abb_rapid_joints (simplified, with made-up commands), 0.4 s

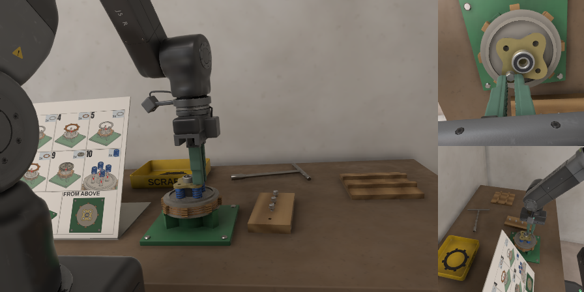R joints 13 35 108 0 37 -100, 422 -148 930, 0 0 -100, 100 -5 0, 9. Torso joints 512. Base. Camera -218 -307 1128, 96 17 -21, 16 -98 -8
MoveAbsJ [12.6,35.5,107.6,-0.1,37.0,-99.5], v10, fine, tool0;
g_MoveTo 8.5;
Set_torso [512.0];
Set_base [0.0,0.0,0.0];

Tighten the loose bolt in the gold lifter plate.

MoveAbsJ [12.5,35.2,108.4,0.1,36.6,-59.0], v20, fine, tool0;
g_MoveTo 0.5;
Set_base [0.1,0.0,0.0];
